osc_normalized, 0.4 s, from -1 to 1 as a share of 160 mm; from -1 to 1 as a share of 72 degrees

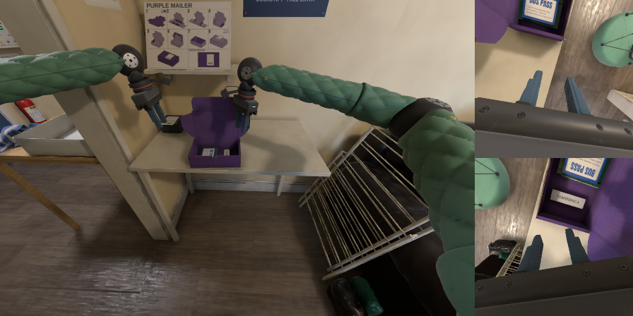R 752 21 184, -5 13 -99, 84 55 3, 38. L 703 332 223, 0 -21 -98, -100 -7 2, 38. Base. Camera 148 8 496, 78 4 -62, 5 -100 0

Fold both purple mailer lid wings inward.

[0.205, -0.186, 0.219, 0.033, 0.054, -0.366, 0.31, 0.442, -0.114, 0.015, -0.001, 0.008, -0.006, 0.31, 0.000, 0.000, 0.001]
